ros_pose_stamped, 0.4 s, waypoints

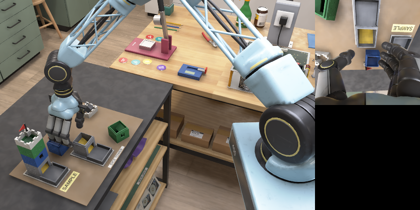R 680 -337 95, 3 5 -100, 44 90 6, 74, tips 0 -49 176, 30 47 178, 0 47 178, -30 47 178. Camera 394 513 965, -2 -75 -66, -100 3 0
pose: {position: {x: 0.6799, y: -0.3372, z: 0.0952}, orientation: {x: 0.224, y: 0.974, z: 0.027, w: 0.007}}
gripper: {position: 0.0735}
thumb: {thumb_x: 0.0000, thumb_y: -0.0494, thumb_z: 0.1757}
index: {index_x: 0.0303, index_y: 0.0472, index_z: 0.1778}
middle: {middle_x: 0.0000, middle_y: 0.0474, middle_z: 0.1781}
ring: {ring_x: -0.0303, ring_y: 0.0472, ring_z: 0.1779}

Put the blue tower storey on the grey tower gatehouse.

pose: {position: {x: 0.7349, y: -0.3381, z: 0.0941}, orientation: {x: 0.235, y: 0.970, z: 0.066, w: 0.015}}
gripper: {position: 0.0744}
thumb: {thumb_x: 0.0000, thumb_y: -0.0500, thumb_z: 0.1758}
index: {index_x: 0.0303, index_y: 0.0476, index_z: 0.1779}
middle: {middle_x: 0.0000, middle_y: 0.0479, middle_z: 0.1781}
ring: {ring_x: -0.0303, ring_y: 0.0476, ring_z: 0.1779}
